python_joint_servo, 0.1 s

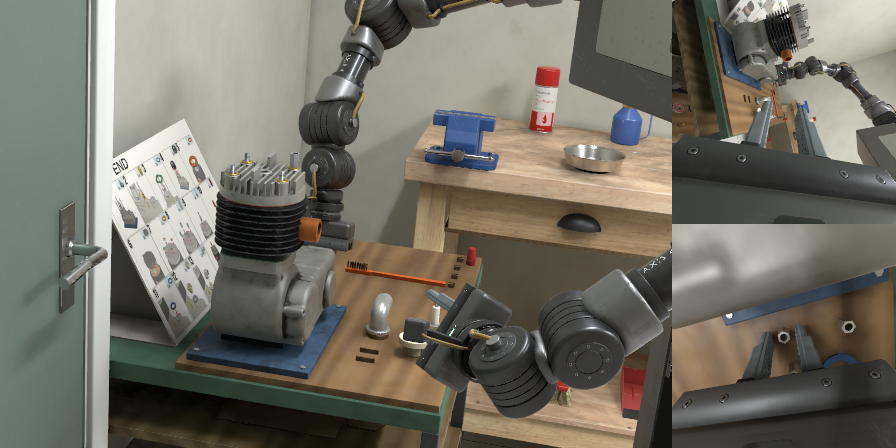R joints 67 45 -121 84 -30 -8 72, 474 -348 836, 12 17 -98, 82 -57 0, 28. L joints 55 45 -97 64 4 67 -68, 537 224 1031, 1 -100 -9, -53 -8 84, 30. Torso joints 931. Base. Camera 1110 1360 1542, -35 -89 -31, -94 34 8
right.servo_j([1.172, 0.778, -2.108, 1.468, -0.526, -0.139, 1.254])
right.gripper.move(0.028)
left.servo_j([0.956, 0.782, -1.699, 1.124, 0.073, 1.167, -1.192])
left.gripper.move(0.030)
torso.move(0.931)
base.move(0.000, 0.000, 0.000)

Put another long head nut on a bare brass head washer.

right.servo_j([1.160, 0.773, -2.107, 1.455, -0.516, -0.139, 1.248])
